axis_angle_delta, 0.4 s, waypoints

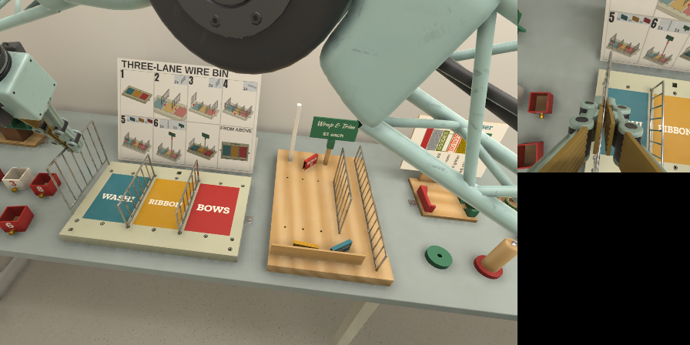R 1045 441 169, 31 -29 -91, -68 -74 0, 2. Camera 373 439 603, 57 -46 -68, -59 -80 6

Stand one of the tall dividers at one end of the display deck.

position: 0.0 0.0 -1.5; rotation: 0.59 0.75 -0.31 0.1; gripper: 0.0
